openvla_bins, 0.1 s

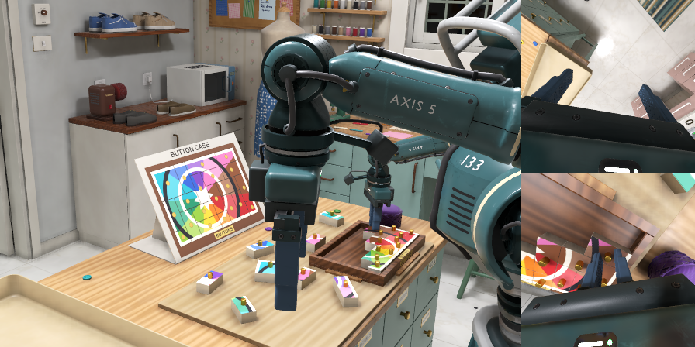R 333 148 1744, -3 96 29, -12 -30 95, 21. L 33 100 622, -2 96 30, -14 29 -95, 110. Base. Camera 1569, 2 -95 -30

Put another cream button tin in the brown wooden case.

128 127 128 128 128 128 71 128 128 128 128 128 128 255 128 128 128
